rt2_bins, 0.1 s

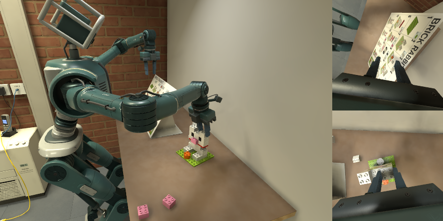R 531 -304 896, 25 7 -97, 29 -96 0, 30. L 406 162 1076, 0 0 -100, 96 28 0, 40. Base. Camera 163 -903 1287, 28 88 -39, 95 -31 0

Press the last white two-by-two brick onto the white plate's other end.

0 128 128 128 128 128 128 208 128 128 128 128 128 128 161 128 128 128
